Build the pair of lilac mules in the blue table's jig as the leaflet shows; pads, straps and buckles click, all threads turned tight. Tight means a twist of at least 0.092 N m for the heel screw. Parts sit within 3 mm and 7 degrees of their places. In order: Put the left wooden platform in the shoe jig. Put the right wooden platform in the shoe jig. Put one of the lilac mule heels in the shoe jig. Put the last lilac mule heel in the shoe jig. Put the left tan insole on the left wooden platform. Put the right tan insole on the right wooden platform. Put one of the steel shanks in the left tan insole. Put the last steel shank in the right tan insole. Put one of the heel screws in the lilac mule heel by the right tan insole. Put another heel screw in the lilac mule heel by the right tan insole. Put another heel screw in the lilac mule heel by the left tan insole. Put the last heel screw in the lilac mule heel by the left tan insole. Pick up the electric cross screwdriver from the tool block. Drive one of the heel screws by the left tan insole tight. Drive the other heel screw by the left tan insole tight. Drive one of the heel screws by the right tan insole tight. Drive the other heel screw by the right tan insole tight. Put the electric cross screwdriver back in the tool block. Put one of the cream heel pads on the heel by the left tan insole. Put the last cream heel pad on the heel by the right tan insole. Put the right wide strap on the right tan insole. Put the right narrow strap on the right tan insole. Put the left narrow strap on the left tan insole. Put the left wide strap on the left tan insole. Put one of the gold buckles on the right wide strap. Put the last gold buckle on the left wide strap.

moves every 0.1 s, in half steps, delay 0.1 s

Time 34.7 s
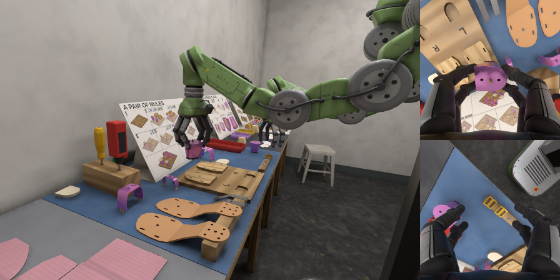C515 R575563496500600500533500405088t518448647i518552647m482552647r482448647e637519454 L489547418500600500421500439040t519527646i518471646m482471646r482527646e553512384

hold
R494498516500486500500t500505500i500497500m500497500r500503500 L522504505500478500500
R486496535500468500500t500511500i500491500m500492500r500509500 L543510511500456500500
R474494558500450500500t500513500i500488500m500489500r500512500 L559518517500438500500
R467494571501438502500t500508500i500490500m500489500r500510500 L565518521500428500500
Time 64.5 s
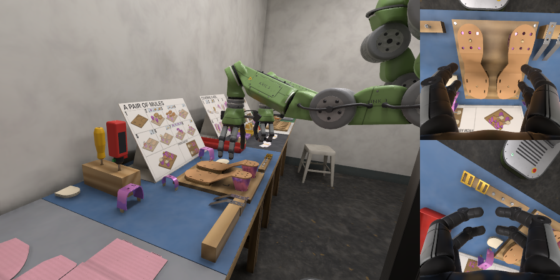C515 R562560481499600500510500401018t519483630i518516631m482517631r482484631e632514453 L523553431500600500459500409109t519562647i518436647m482436647r482564647e579509381

L486422436t500496500i500511500m500511500r500489500
L479464408t500495500i500512500m500512500r500488500e502490462
Re498502501 L475506390499500498500t500494500i500513496m500513498r500488498e506524455
L473530380t500492500i500512492m500512494r500488494
L473530380t500492500i500513487m500513488r500488488
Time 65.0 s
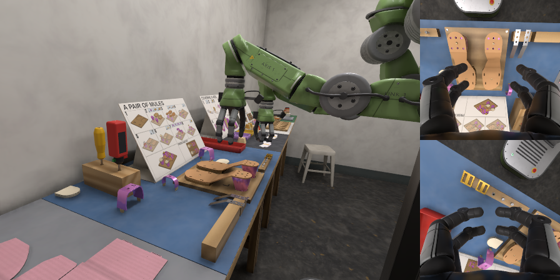C515 R562560481499600500510500401018t519483630i518516631m482517631r482484631e632515453 L519540414500600500459500409083t519553647i518454646m482453646r482547646e580504374

L476538383t500491498i500505493m500510486r500489486
L479548393t500491494i500504493m500504493r500496493
L484574417t500491490i500502495m500502495r500498495
Re498498501 L489596443500500500500t500491489e511554482
L495602469t500496494r500499498
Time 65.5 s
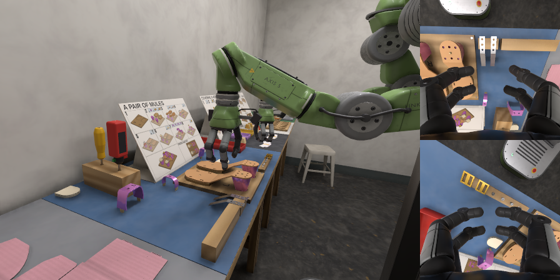C515 R562560481499600500510500401018t519483630i518516631m482517631r482484631e632514453 L513552386500600501459501409056t519539641i518467632m482467632r482533633e582514364

L500592485t500498496
L502568495t500498496
L502546499t500496500i500507498m500507498r500493498
L501522502t500501501i500500501m500499500r500500499
L503508501t500499500i500501500m500501500r500499500
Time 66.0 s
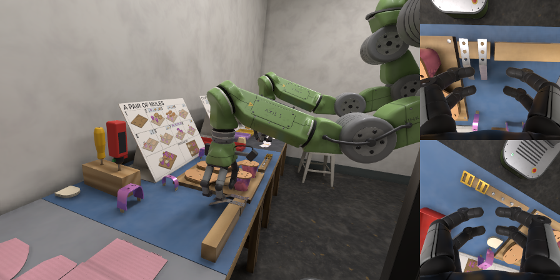C515 R562560481499600500510500401018t519483630i518516631m482517631r482484631e632514453 L512572382501600501459501409047t519532632i518469630m482469630r482531630e585524362

Lt500500497i500497501m500497501r500503501
hold
hold
L502514499498498501500m500499500e503496501
L502528499
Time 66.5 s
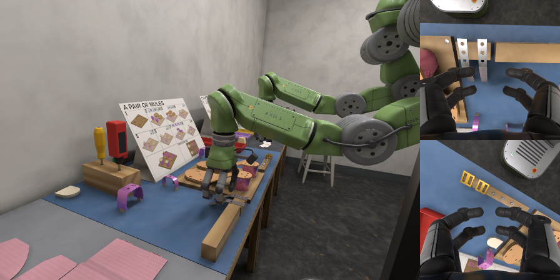C515 R562560481499600500510500401018t519483630i518516631m482517631r482484631e632514453 L512574382500600501459501409047t519532631i518469631m482469630r482531631e585524362

L502530499
L503522501
hold
L502502499
hold
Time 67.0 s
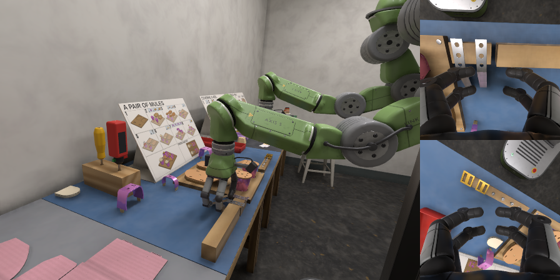C515 R562560481499600500510500401018t519483630i518516631m482517631r482484631e632514453 L512579382500600500460500408048t519532631i518469631m482468630r482531631e586525362

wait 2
L502500499t500495500i500505500m500505500r500495500
L501502497
Li500505500m500505500r500495500
Lt500495500i500505500m500505500r500495500
Li500505500m500505500r500495500
Li500505500m500505500r500495500
